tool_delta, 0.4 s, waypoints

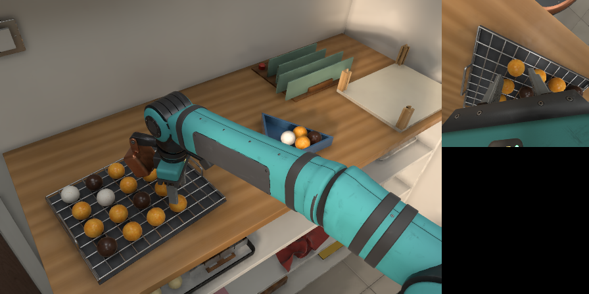R -89 693 581, 0 100 0, -21 0 -98, 53. Camera 781, 1 69 73, 100 -2 0

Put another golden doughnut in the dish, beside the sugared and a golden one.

R499501545499500501500
